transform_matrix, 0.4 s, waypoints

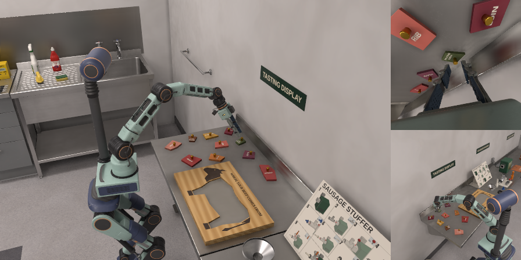R 721 169 72, 47 -24 -85, 46 89 0, 34. Base. Camera 155 -1556 1142, 15 85 -50, 98 -19 -2
matrix: -0.749 0.463 0.474 0.721 0.393 0.887 -0.244 0.169 -0.533 0.003 -0.846 0.072; gripper: 0.034
base: 0.000 0.000 0.000

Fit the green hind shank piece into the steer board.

matrix: -0.750 0.462 0.474 0.736 0.393 0.887 -0.243 0.160 -0.533 0.004 -0.846 0.039
